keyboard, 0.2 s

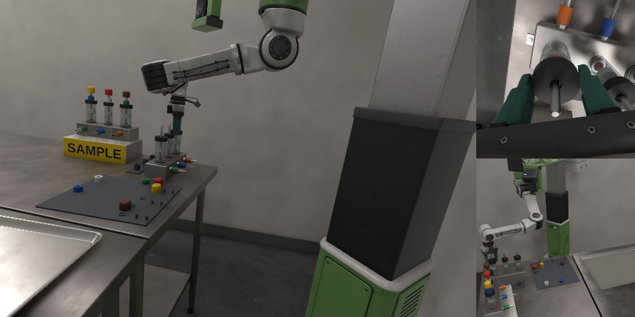R -263 205 1197, 0 100 0, 31 0 -95, 56. Base. Camera 373, 3 24 97, 99 -12 0

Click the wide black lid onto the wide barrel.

> f10 x13
